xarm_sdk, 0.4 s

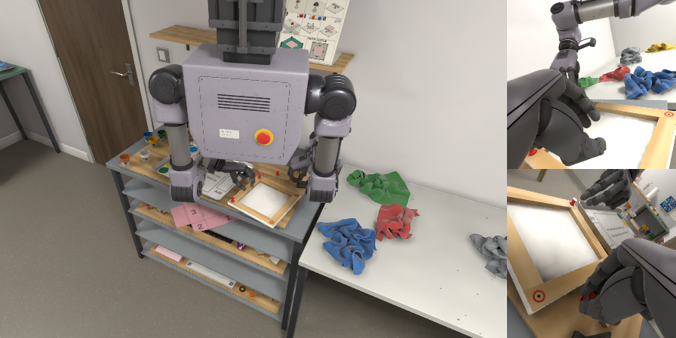R 386 -166 89, 9 8 -99, -4 100 7, 2, tips 15 37 125, 21 54 126, 5 52 125, -12 42 57, -27 39 51. L 280 42 110, -26 -52 -81, -36 83 -42, 22, tips 14 -28 124, 22 -65 125, 5 -65 125, -11 -40 66, -27 -38 59. Base. Camera -759 -111 1019, 78 10 -61, 14 -99 2
right.set_servo_cartesian([386.1, -166.2, 89.3, 175.7, 5.2, -178.2])
right.set_gripper_position(14)
right.move_thumb(15.0, 36.8, 124.8)
right.move_index(21.1, 54.4, 125.6)
right.move_middle(5.0, 52.4, 125.3)
right.move_ring(-11.6, 41.5, 56.9)
right.move_little(-27.5, 38.9, 51.4)
left.set_servo_cartesian([280.5, 42.2, 110.4, -152.7, -24.0, -168.2])
left.set_gripper_position(195)
left.move_thumb(14.5, -28.2, 124.3)
left.move_index(22.1, -65.4, 125.1)
left.move_middle(5.0, -65.1, 125.3)
left.move_ring(-11.3, -40.5, 65.6)
left.move_little(-27.1, -37.7, 59.3)
base.move(0.0, 0.0, 0.0)

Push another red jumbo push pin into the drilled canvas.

right.set_servo_cartesian([332.8, -194.3, 95.4, 175.6, 5.3, -183.7])
right.set_gripper_position(0)
right.move_thumb(18.0, 49.8, 120.8)
right.move_index(20.3, 46.9, 122.3)
right.move_middle(5.0, 46.1, 122.1)
right.move_ring(-11.6, 42.5, 55.9)
right.move_little(-27.3, 39.1, 50.9)
left.set_servo_cartesian([280.2, 42.2, 110.2, -152.8, -23.9, -168.1])
left.set_gripper_position(197)
left.move_thumb(14.4, -28.3, 124.3)
left.move_index(21.8, -65.4, 125.1)
left.move_middle(5.0, -65.6, 125.2)
left.move_ring(-11.5, -40.5, 65.8)
left.move_little(-27.1, -37.7, 58.7)
base.move(0.1, 0.3, 0.0)
